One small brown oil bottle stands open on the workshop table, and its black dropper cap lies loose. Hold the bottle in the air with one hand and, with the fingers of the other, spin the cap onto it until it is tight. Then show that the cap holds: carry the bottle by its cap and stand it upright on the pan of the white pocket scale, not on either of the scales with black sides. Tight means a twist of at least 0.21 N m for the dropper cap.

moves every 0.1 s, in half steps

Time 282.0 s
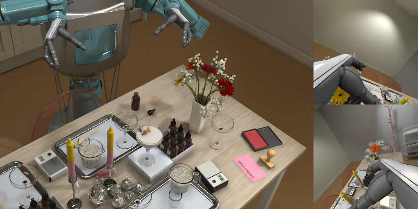C542 R444700524569547445434510426096t515488623i521606624m504606625e360693561 L530704571457534416411499545096t515512623i521394624m504394625e566741655

hold
Rm500498500
Ri498500500m500481499
Ri496500500m500456485
Ri495500500m501445462
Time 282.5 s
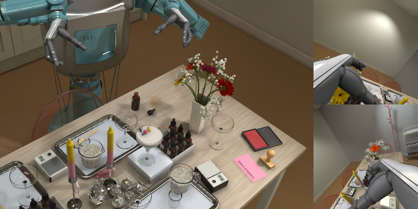C542 R444700524569547445434510426086t515488623i518605624m504572617e360693561 L530704571457534416411499545096t515512623i521394624m504394625e566741655

Rm502460457
Ri498500500m502483469
Rm501496487
Rm500499493
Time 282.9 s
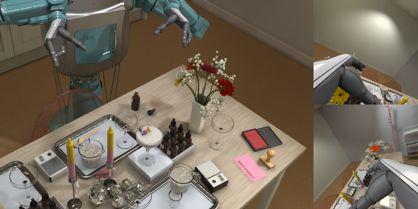C542 R444700524569547445434510426072t515488623i516605624m506544578e360693561 L530704571457534416411499545096t515512623i521394624m504394625e566741655

hold
R503502501502500499500m500500497
R511510503506498494500
R525524506514494489500
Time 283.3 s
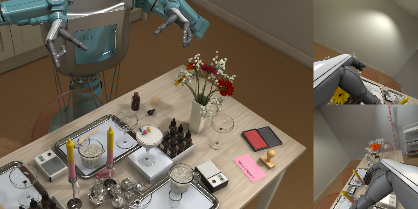C542 R446701525571547447435515426072t515488623i516605624m506544575e360694561 L530704571457534416411499545096t515512623i521394624m504394625e566741655

R540542511525492480500
R553558522536490471500
R566570532548490464500e514522484
R575580543563492457500e518524484
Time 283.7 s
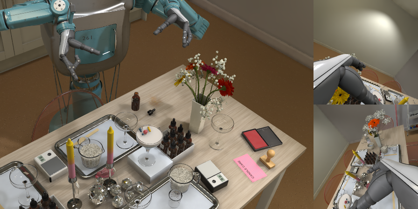C542 R459714531584542465447549431072t515488623i516606624m506544574e363698558 L530704571457534416411499545096t515512623i521394624m504394625e566741655

R582584558577498450500e522534479
R584586573593504445500e522544479
R583580585608512446500e522552479
R581572594623520448500e524556481
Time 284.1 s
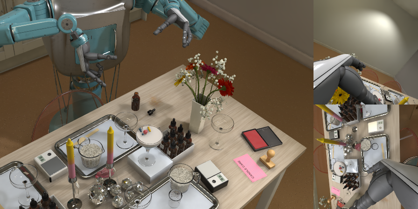C542 R477730547596524483474596488072t515488623i516606624m506544574e369706554 L530704571457534416411499545096t515512623i521394624m504394625e566741655

R577556596637528452500
R571540593648536459500
R564524582659542469500
R559510565666546476500
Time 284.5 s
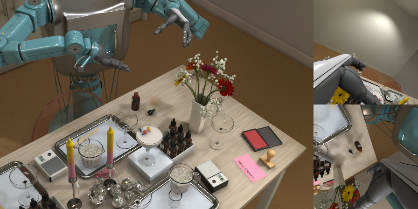C542 R492738565595518476510555583072t515488623i516606624m506544574e374721551 L530704571457534416411499545096t515512623i521394624m504394625e566741655

R554500542670546483500
R548498517671546489500
R541502494670544494500
R534510472664542496500
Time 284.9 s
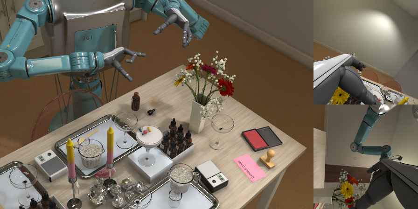C542 R501739568589542482541443571072t515488623i516606624m506544574e378736552 L530704571457534416411499545096t515512623i521394624m504394625e566741655

R526522454655540497500
R517536443643538497500
R510548440631536495500e502568527
R504556441615536496500e501556525
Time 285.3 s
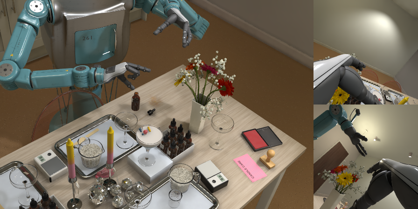C542 R504747557588547505546414478072t515488623i516606624m506544574e379751557 L530704571457534416411499545096t515512623i521394624m504394625e566741655

R499558449598532496500e501548525
R494558456581528498500e499540522
R492550467562522497500e499530517
R494538478541516498500e498520513
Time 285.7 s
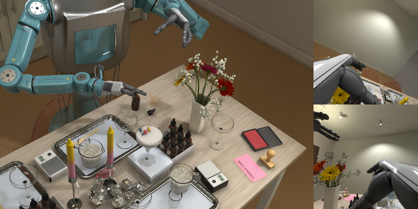C542 R503758549591540513536440429072t515488623i516606624m506544574e379760561 L530704571457534416411499545096t515512623i521394624m504394625e566741655

R497522488523510500500
hold
hold
R500502500500500500500
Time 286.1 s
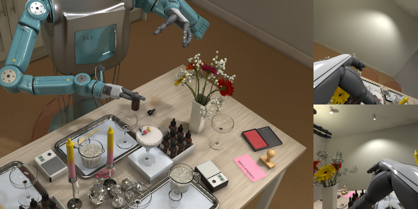C542 R503760548591539513534445424072t515488623i516606624m506544574e379761562 L530704571457534416411499545096t515512623i521394624m504394625e566741655

hold
hold
R503504505500500504500t500505501i500495501 L482510485497506495500t500495501i500505501m500506500
R507512507502498511500t500511501i500489501 L461522470491512489500t500489501i500511501m500511500
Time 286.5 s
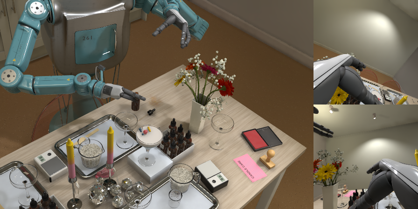C542 R503761549590541513535446424067t515491624i516602625m506544574e379761562 L527705569456534417412502547096t515509624i521398625m504397625e566742654

R509520511502498515500t500512501i500488501 L441532457487516482500t500489501i500512501m500512500
R511524514503498517500t500513500i500487500 L429538449485518479500t500491500i500508500m500506500
R512526516503496520500t500512500i500487500 L425544450483520480500t500489501i500506501m500503500e470542478
R514526515504496521500t500512500i500494500 L426552456484520482500t500499500i500501500m500502500e472544489
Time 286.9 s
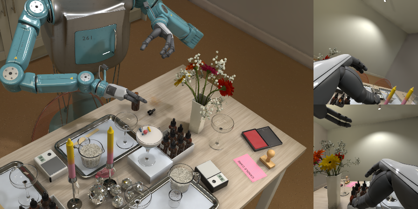C542 R505766552584552516544453423042t515507624i516585625m506544574e382755558 L512714559450531419420520557072t515495625i521410626m504406625e560750649

R514526515504496521500t500512500i500489500m500500499 L437568470486518485500t500495500i500502500m500502500e474552507
R514526515504496518500t500501500i500497500m500500499 L452582490489514490500t501482499i500511500m500507500e478562525
R515526517504496518500t500503500i500495500 L473592514t500500499i500501500m500503500e484562550
R514526515503496520500t500499500i500501500m500500501 L492594533499502503500e491558569
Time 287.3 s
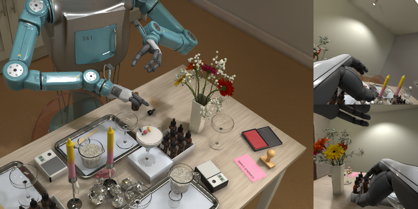C542 R508772555576562520552462423033t515513624i516579625m506544574e386749555 L504731559445530422427528562061t516489624i521414626m504411625e555762654

R513524518503496520500 L505590546502498508500t499510500i500495499e493550584
R513526518504496521500 L511590552506496510500
R514526515505498520500 L513588553506496510500
R514526515504498518500 L512590551506496510500
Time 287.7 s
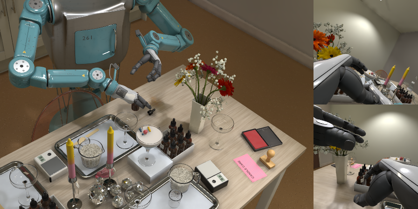C542 R511778559566572523558472424034t515513624i516580625m506544575e393743552 L506750569445529421423521561070t515496624i521411625m504411625e553771673

R515526517503496520500 L512590551506496510500e487520594
R514526515504496521500e538466493 L512588551506496510500e485512594
R514526515504496521500e539466495 L513588553505496511500e479510592
R514526515504496518500e541472498 L512590551505496511500e473508589
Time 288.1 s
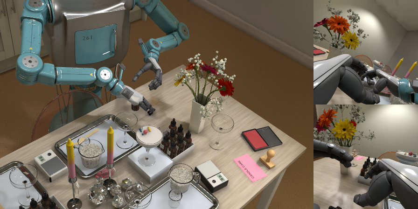C542 R513784562554580527564483425034t515513624i516580625m506544575e401737551 L508769580445527421420512559070t515496625i521411625m504411625e550775693

R515528517504496518500 L511590552506496510500e467504584
R515526517504496518500 L512590551505496509500e462502580
R515526517503496520500 L513590553505496509500
R514526515503498520500 L511588549506496510500
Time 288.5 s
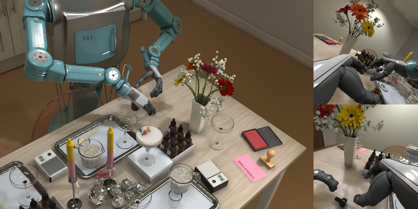C542 R516790566542586531567494426034t515513624i516580625m506544575e409733552 L511787591445527421418504558070t515496625i521411625m504411625e542775710

R512522512503498517500 L509570541505496509500
R508516509503498512500 L507550531503496505500
R505508504 L505528516502498503500
hold
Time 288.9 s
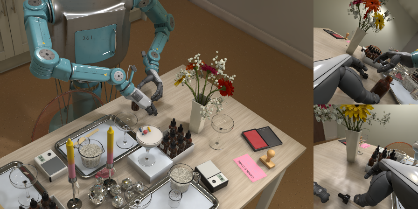C542 R517793567535588533568500427034t515513624i516580625m506544575e415731553 L512797597446526420417500556070t515496625i521411625m504411625e533776718

hold
hold
hold
L489502490t500495500i500506500m500505500
L480506482
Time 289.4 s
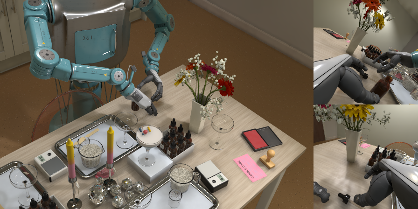C542 R517793567535588532568500427034t515513624i516580625m506544575e415731553 L512797596446526420417500556068t515495625i521412625m504412625e533777718

L475508475i500506500m500505500e492520475
L475508475t500496500i500505500m500505500e492520472
L473508474t500496500i500505500m500505500e488522472
L474506476t500496500i500505500m500505500e487520475
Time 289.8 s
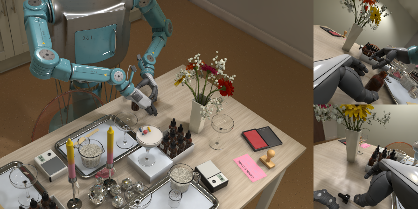C542 R517793567535588533568500427034t515513624i516580625m506544575e415731553 L506798591446526420417500556055t515489625i521420625m504418625e530782712

L479506480t500496500i500505500m500505500e489516478
L484504486t500496500i500505500m500505500e491510485
Lt500496500i500505500m500505500e495506491
Lt500496500i500504500m500505500
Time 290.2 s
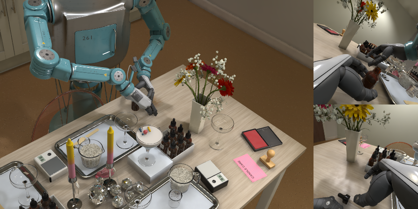C542 R517793567535588532568500427034t515513624i516580625m506544575e415731553 L503799588446526420417500556046t515485625i521425625m504424625e528784709

Lt500496500i500504500m500505500
Lt500495500i500504500m500505500
L500500500t500495500i500505500m500505500
Lt500495500i500504500m500505500
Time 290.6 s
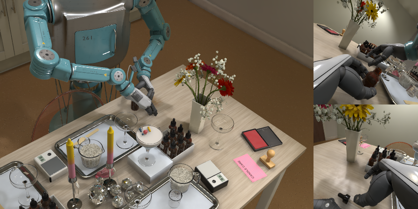C542 R517793567535588533568500427034t515513624i516580625m506544575e415731553 L503799588446526420417500556035t515480625i521431625m504431625e528784709

Lt500499500i501500500m500501500
Lt500493499i500503499m500501499
Lt501486497i500507498m500503498
Lt501482496i499511497m500506498
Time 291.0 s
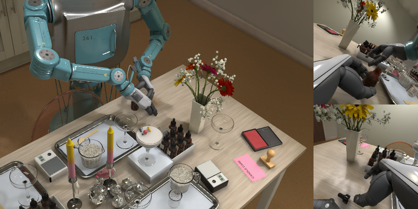C542 R517793567535588533568500427034t515513624i516580625m506544575e415731553 L503799588446526420417500556033t515479625i521431625m504431625e528784709

hold
L501492502t501483496i499512497m500507498
L503478505
R500502507 L505468516
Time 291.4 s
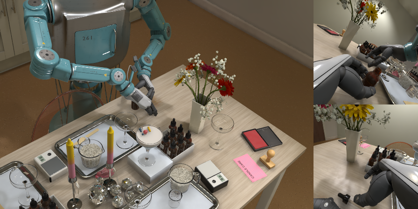C542 R517793567535588533568500427034t515513624i516580625m506544575e415731553 L503797588446526420417500556031t515478624i521432625m504432625e530783709

R499504522 L504468533e519476528
R499506536 L504474542e512474539
R498508546 L502484538e502478538
R498508539 L501494525498500501500e498486527
